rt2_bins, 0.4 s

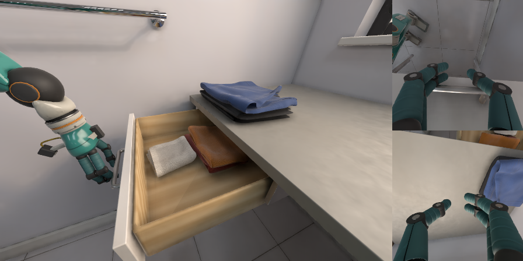R 432 -193 1015, 23 -2 -97, 71 69 15, 24, tips 0 -21 145, 12 20 146, -12 20 146. L 381 321 692, 11 -20 -97, 81 58 -3, 35, tips 0 26 146, 12 -25 147, -12 -26 147. Base. Head 14 32. Camera 189 23 981, 83 21 -52, 25 -97 0

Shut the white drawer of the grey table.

0 128 128 128 128 128 128 205 128 128 128 128 128 128 128 128 128 145 104 128 125 125 129 187 128 128 128 128 128 128 128 129 128 128 128 128 128 128
